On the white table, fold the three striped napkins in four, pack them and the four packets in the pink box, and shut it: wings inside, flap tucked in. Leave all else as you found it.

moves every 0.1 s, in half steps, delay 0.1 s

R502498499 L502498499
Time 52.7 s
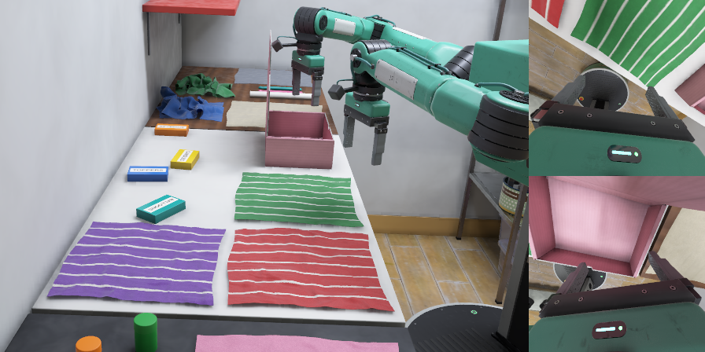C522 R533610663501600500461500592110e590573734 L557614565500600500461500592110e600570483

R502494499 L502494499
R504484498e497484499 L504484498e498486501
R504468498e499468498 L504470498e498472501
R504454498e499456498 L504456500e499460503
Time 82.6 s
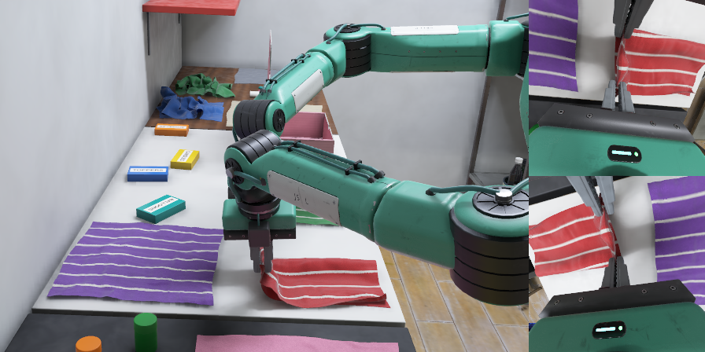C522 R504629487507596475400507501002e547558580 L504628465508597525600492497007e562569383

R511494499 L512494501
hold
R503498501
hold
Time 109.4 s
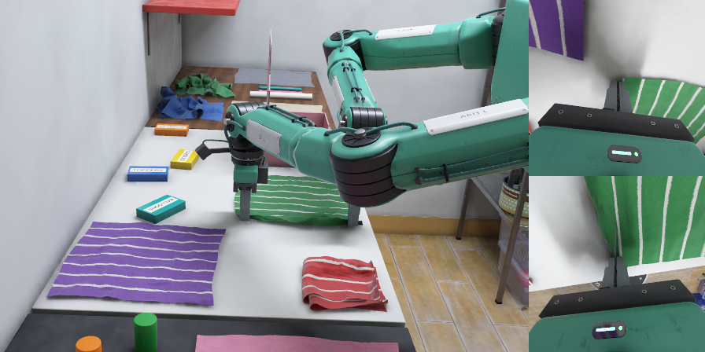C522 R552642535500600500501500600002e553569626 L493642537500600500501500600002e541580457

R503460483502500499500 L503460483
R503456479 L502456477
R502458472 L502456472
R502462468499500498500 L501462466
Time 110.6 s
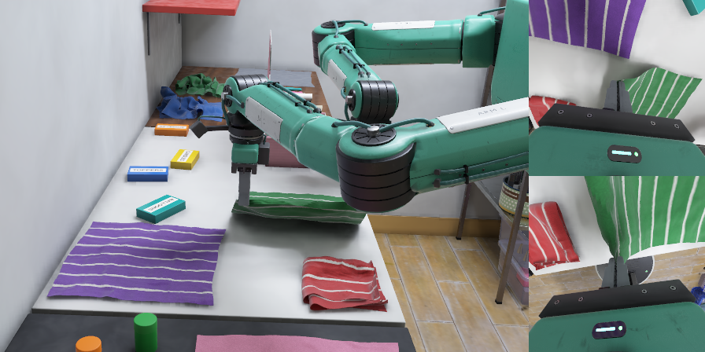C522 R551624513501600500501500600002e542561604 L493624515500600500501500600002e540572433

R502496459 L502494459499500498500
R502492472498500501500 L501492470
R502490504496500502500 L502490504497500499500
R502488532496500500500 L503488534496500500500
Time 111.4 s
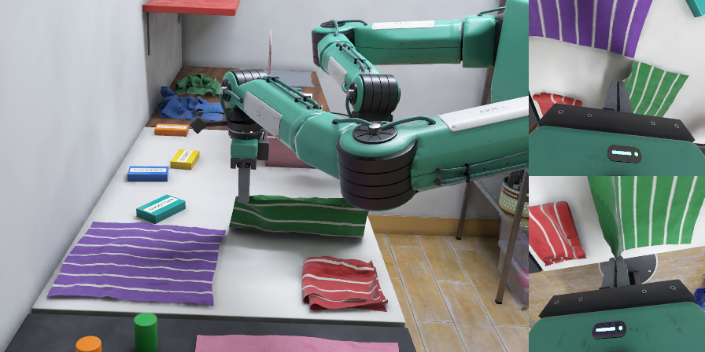C522 R551622514500600497501503600002e544560608 L493621516500600497501503600002e539570437

R502504546491500500500 L502504546492500502500
R503506547491500500500 L501504548491500500500
R502508546489500501500 L502506546489500501500e498490568
R501512544487500500500 L503512543487500502500e500490569
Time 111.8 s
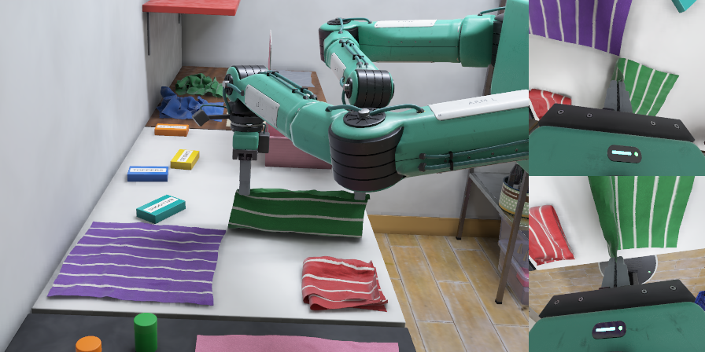C522 R552623526500599490501510599002e552562626 L493622528501599489501511599002e538569454

R502518541487500500500 L502516541487500502500
R503522538489502501500 L502520537487500502500
R502522532489500501500 L501520530489500501500
R502518523491500500500 L502518521489500501500
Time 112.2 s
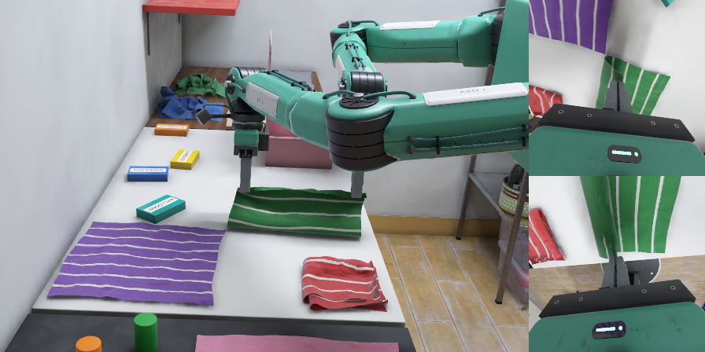C522 R552626534500598481502519598002e559565636 L493626536500598481501519598002e538568464

R503514516494500501500 L503514514
R503510510496500500500 L503510510496500502500
R502506504
L502500499
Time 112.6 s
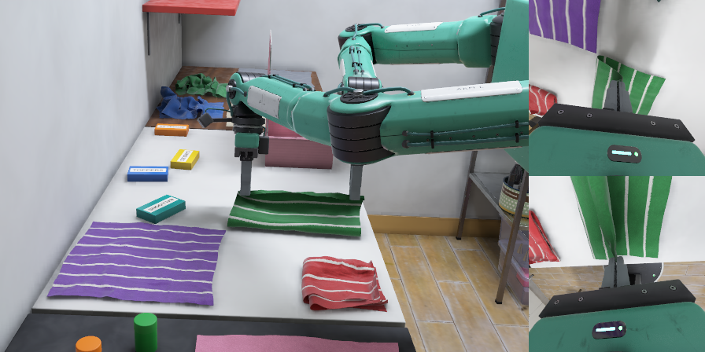C522 R552630538500597476502524597002e565567643 L493630540500597476501524597002e540569473

hold
hold
hold
R502502504496500502500 L503502505497500499500
R503508510492500502500 L503508514
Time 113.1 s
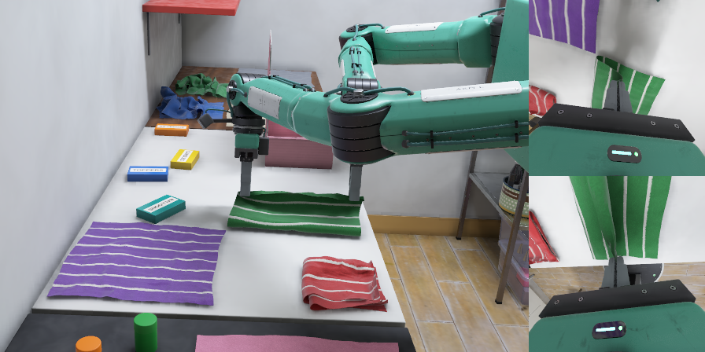C522 R552630538500597475502525597002e565567643 L493630540499597475501525597002e540569473

R502514519487500502500 L503512525497502499500
R503518525485500501500 L503514530496502502500
R503520525483500502500 L503518534496500502500
R502518523485500501500 L502516532496500502500
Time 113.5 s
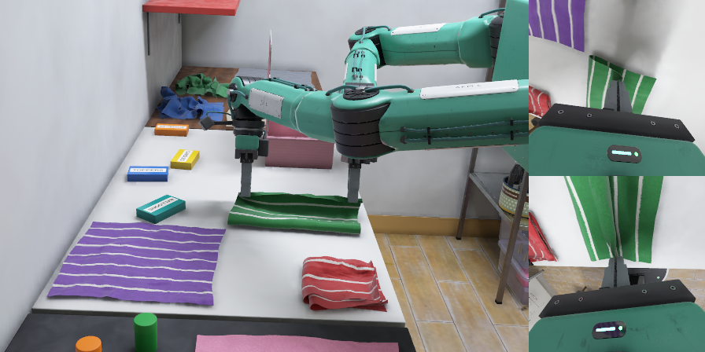C522 R552634544499593464502536593002e575570652 L494634547500596472502528596002e544570484

R502514519487500500500 L503512525
R503510514491500500500 L503508516498500501500
R503506505 L502504508
R502502499498500501500
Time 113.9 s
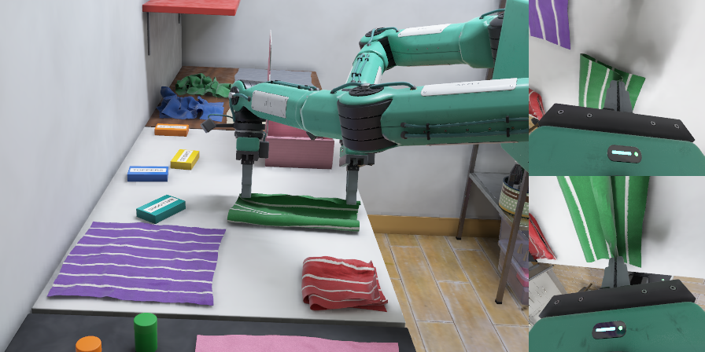C522 R552637547499591458502542591002e581570656 L494636551500596471502529596002e546571490

hold
hold
hold
R502498499500500500534 L503498496500500500534
hold
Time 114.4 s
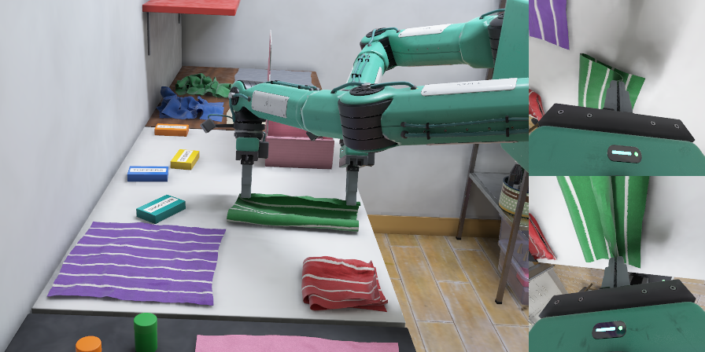C522 R552637547499590457501543590002e582571657 L494636552500596471502529596002e547571492

hold
hold
hold
hold
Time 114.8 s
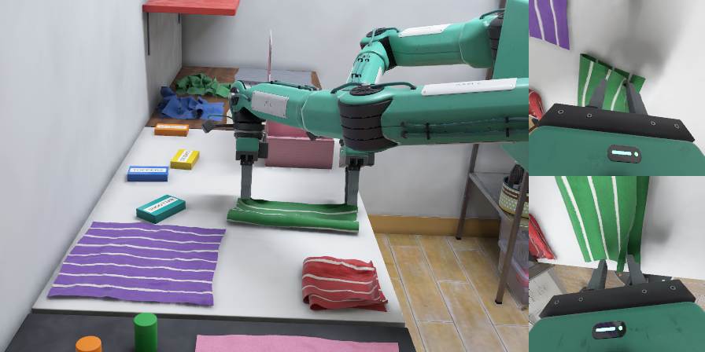C522 R552637547499590457501543590036e582571657 L494637552500596471502529596036e547571492

hold
R504490507502500499504 L504488505500500500504
R504482518502498499500 L503476512
R504476522501496502500 L504466513503504501500
R503470521504492503500e511476513 L503462510506510499500
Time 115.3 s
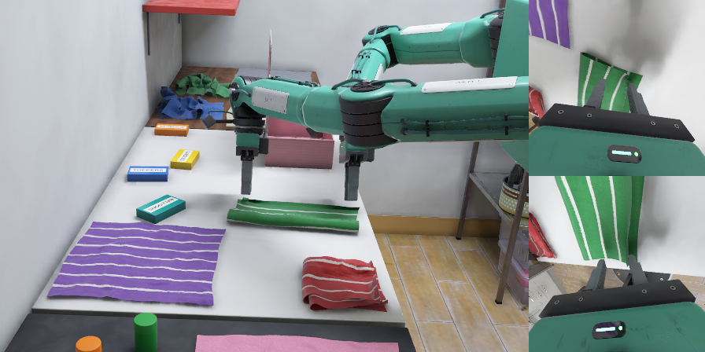C522 R552634550499591458500542591040e585568659 L494633554499596471503529596040e547569493

R499466512507484505500e497476504 L502464499511518499500
R496468502508476507500e487478495 L501466488514526497500e477482444
R495470498508474507500 L501468479519530498500e472490434
R493470499509474509500 L501470475519532498500e477496429
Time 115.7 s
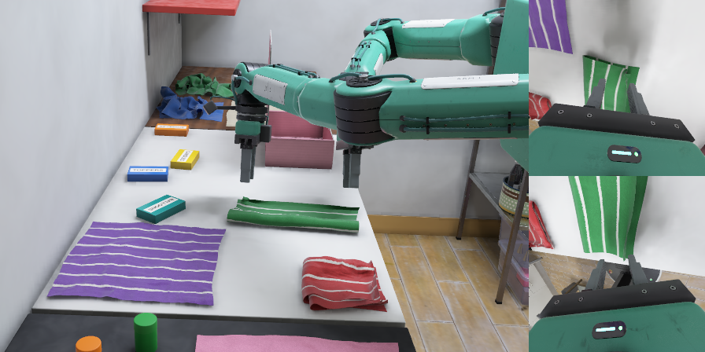C522 R552628552501592462487538592040e584565659 L494626553497598479517521596040e544566486

R491472500509474509500 L501476470519530498500e481502429
R487472500509474509500 L502476468517530498500e485498427
R484476499511474508500 L502478463517532498500e486500431
R482478500511474508500 L502480463518532496500e492504433
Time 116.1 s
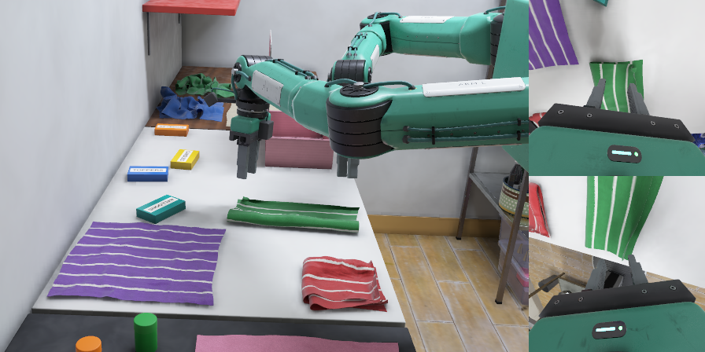C522 R549623553502595468467531589040e580561657 L494621547495600494540508591040e539566469

R479482499509474509500 L502484463518530496500e496510437
R479484499509474509500 L503486465517530498500
R479488502509476509500 L503488470517530498500
R476490501508476507500 L503492474517530498500
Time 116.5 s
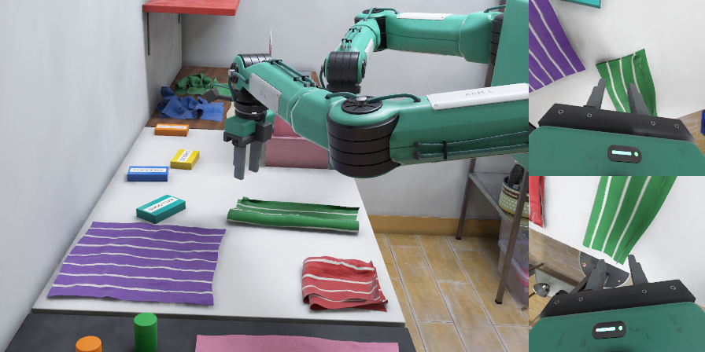C522 R544619553501597475448522583040e575558654 L494618540497600508560496580040e537567454

R476494501508472507500 L503494479515530499500
R473496500506470508500 L502496481513530500500
R469498500503468505500 L502498486512532501500
R462498501502466504500 L502500486509532505500
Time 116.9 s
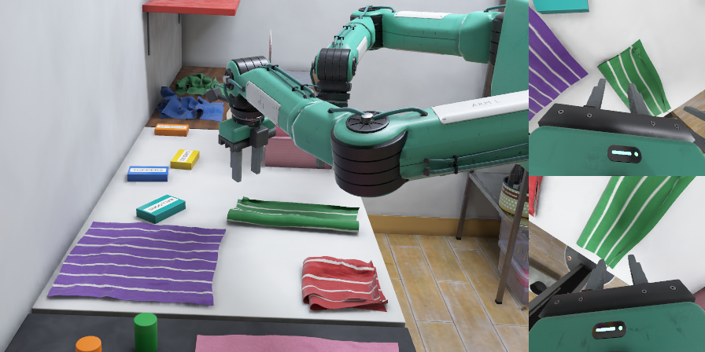C522 R538618553501598480431515571040e572556651 L494617536500598519576488563040e538570445

R456500501502464504500 L500502487510530506500
R449500500502464504500 L500502487510530506500
R443502501500466504500 L499504485507532505500
R438504501500466504500e473496473 L500504487507532505500
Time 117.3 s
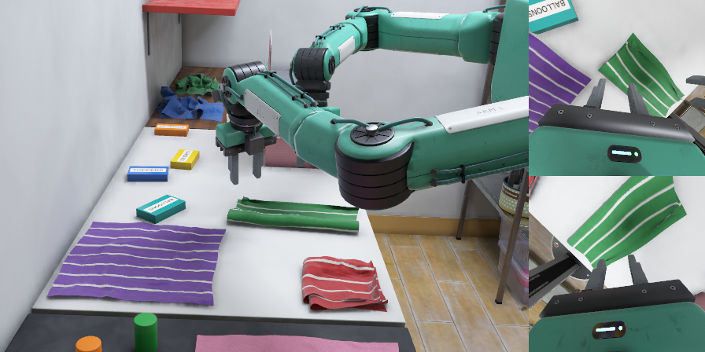C522 R528619554504598481414513550040e568556648 L493618533501597525589488543040e539572439

R435504503502464504500 L502506490509530505500e503506488
R428504502503464505500 L500508491509530505500
R426508503501466506500 L500510491510530506500
R426512503502466504500 L501514493508530507500
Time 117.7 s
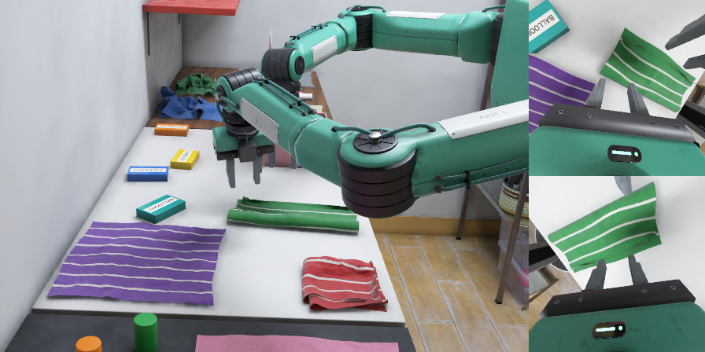C522 R512620554506598482404511526040e562555642 L493620531504595531597489520040e540573436

R433510504502470504500 L499512494507528505500
R443508501500474504500 L500510496506522504500
R457506503500480504500 L501508497505516502500
R470504501501488502500 L502504499504512503500
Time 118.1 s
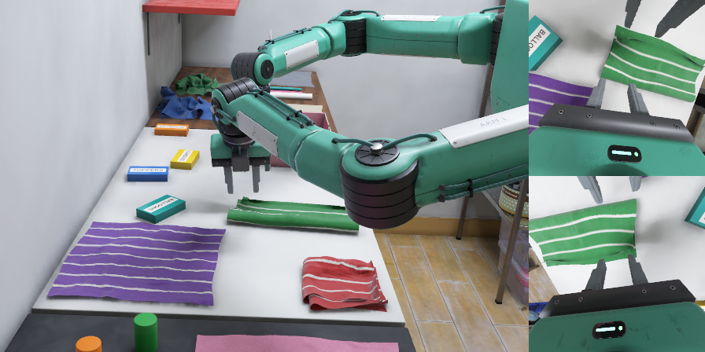C522 R498623555508598484400509504040e557557634 L492623530507594534600492501040e541576435

R485502501501494502500
hold
hold
hold
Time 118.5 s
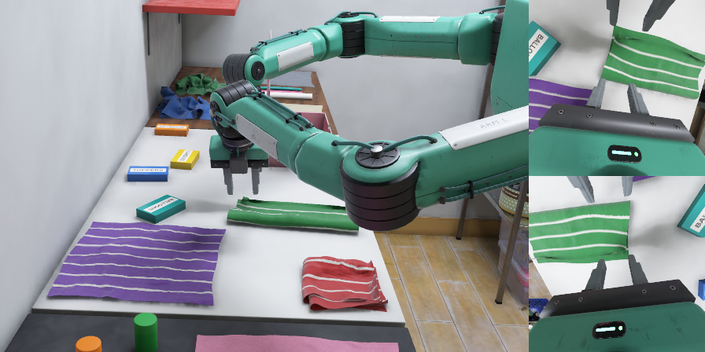C522 R495624556508598484400508500040e555558632 L492623530508593535600493497040e541577435

R513498496501502502540
R524498490501502502540
R536500487498504501540
R544502485496504502540
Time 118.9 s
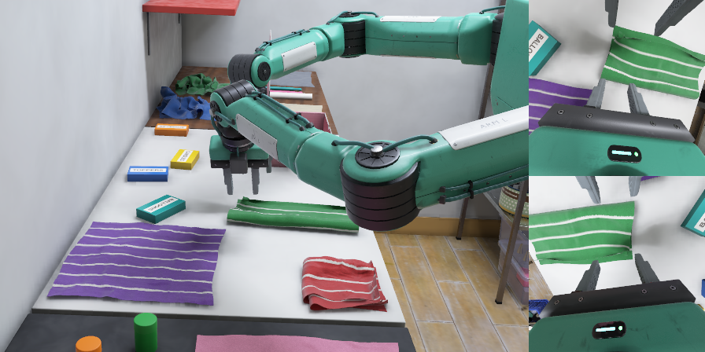C522 R499624554507598484400507502080e556558634 L492623530508593535600493497040e541577435

R548504485497504504530
R550504484497506504500e513502518
R549508483497506504500e512502516
R546510484497506504500e511506513
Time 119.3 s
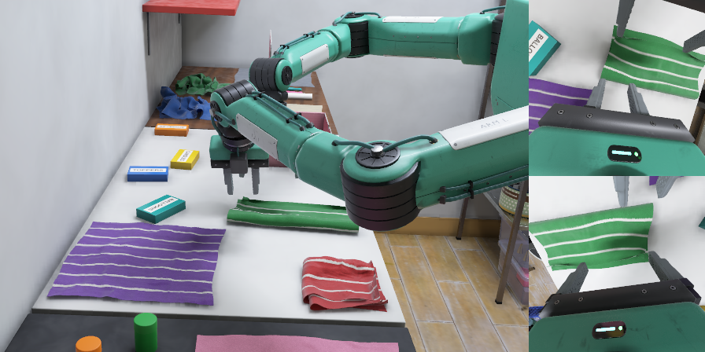C522 R510625551503598482400504506110e560559638 L492623530508593535600493497040e541577435

R546514484497506504500e511508513
R545520487495506504500
R538530491497504504500
R528538493
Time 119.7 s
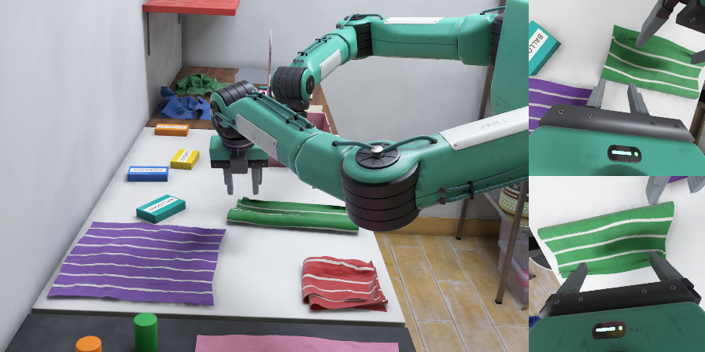C522 R518630549499598479401501510110e562561641 L492623530508593535600493497040e541577435

R520544495
R514546497
R513538509
R511526523
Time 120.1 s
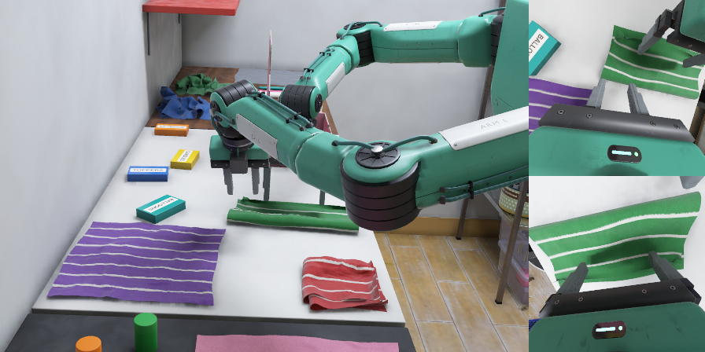C522 R521639548499598479400501510110e563565641 L492623530508593535600493497040e541577435

R509512538
R507502546
R504498540
R504498527e514494515
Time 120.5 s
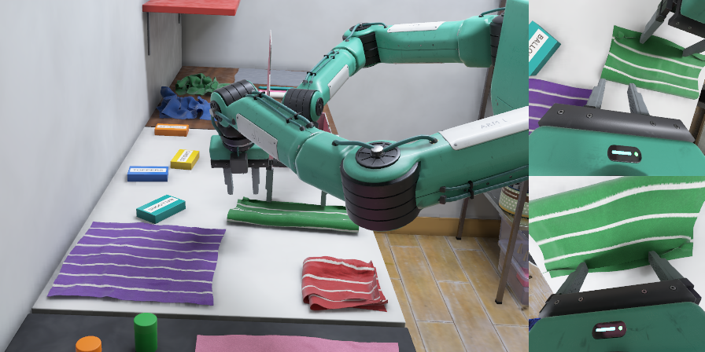C522 R523641557499598479401501510110e568567646 L492623530508593535600493497040e541577435

R503498512e502490504
Re496494497
R502498499
hold
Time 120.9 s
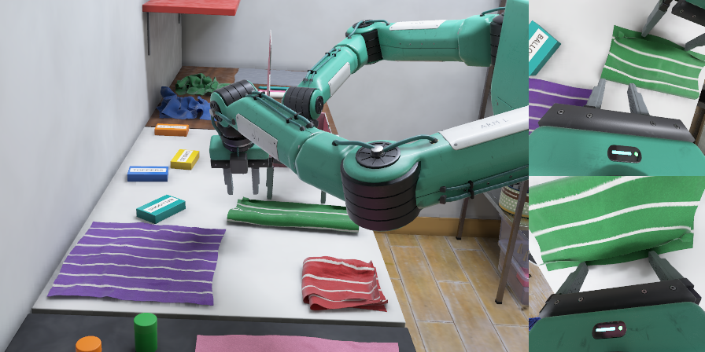C522 R523641559499598479401501510110e570565648 L492623530508593535600493497040e541577435

R502496499
R502488499
R501478497
R500468491
R498466483
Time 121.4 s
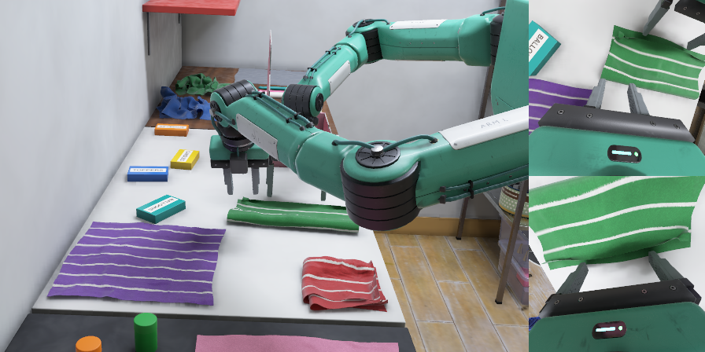C522 R523639559499598479401501510110e570564649 L492623530508593535600493497040e541577435

R499476470
R499490456
R498498450
R499504452
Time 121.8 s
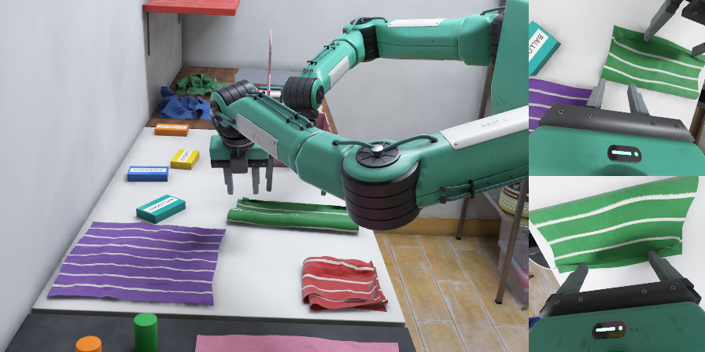C522 R522635554499598479400501510110e566563645 L492623530508593535600493497040e541577435

R500518464
R501534479
R503534492500500500500
R503524496
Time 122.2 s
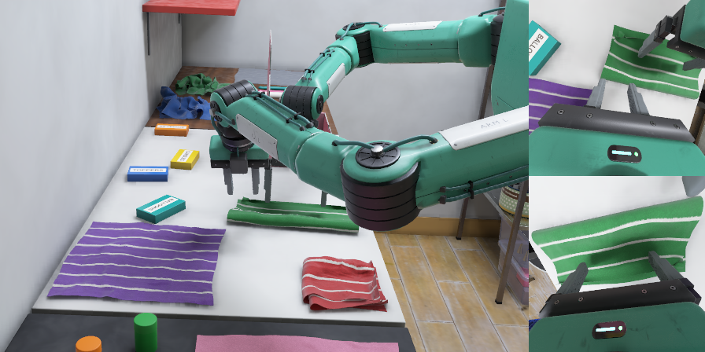C522 R522639546499598480401502510110e562566640 L492623530508593535600493497040e541577435

R502512499
hold
hold
hold
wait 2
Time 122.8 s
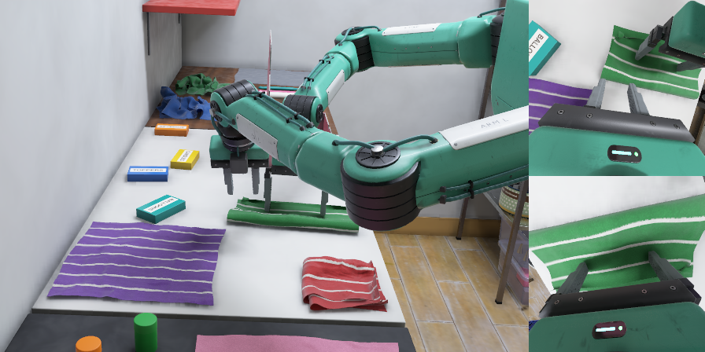C522 R522643546500598479401502510110e562568639 L492623530508593535600493497040e541577435

R502500499
hold
hold
R502500499
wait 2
R504500503
R504500507
R503500510
R503500510
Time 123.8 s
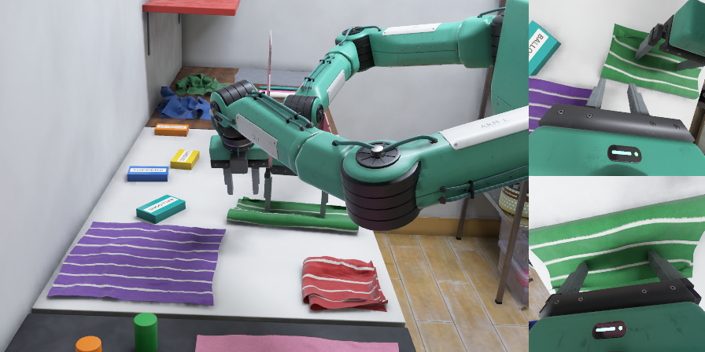C522 R522643547499598480401501510110e563568640 L492623530508593535600493497040e541577435

R503500510
R503500510
R503498510
R504500507
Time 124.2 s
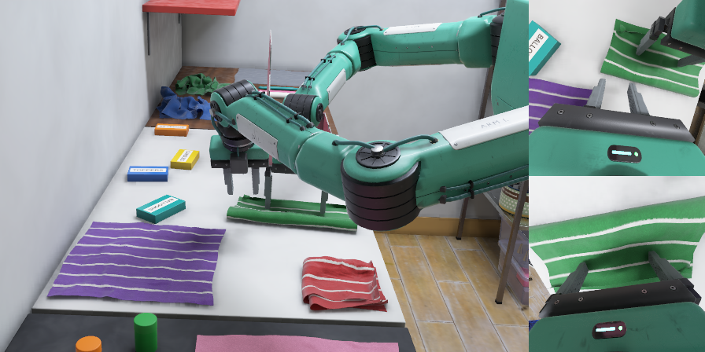C522 R522643549499598479400501510110e564568642 L492623530508593535600493497040e541577435

R503500505
hold
hold
hold
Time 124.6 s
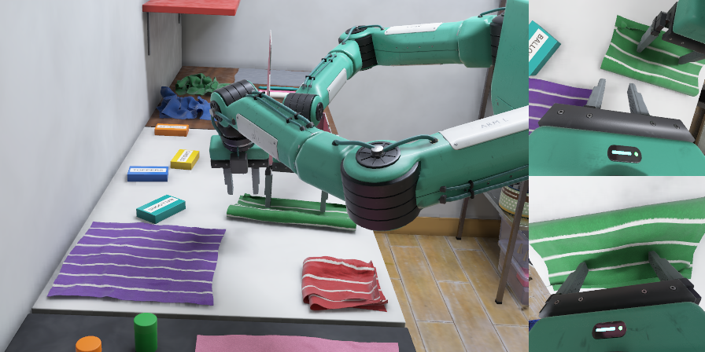C522 R522643551499598479401501510110e565568642 L492623530508593535600493497040e541577435

R502486499 L502498499499496498492
R502472499499500498500 L503498501498492496500
R501458497499502498500 L502496504498486496500
R502452499501504497500 L503494505496480495500
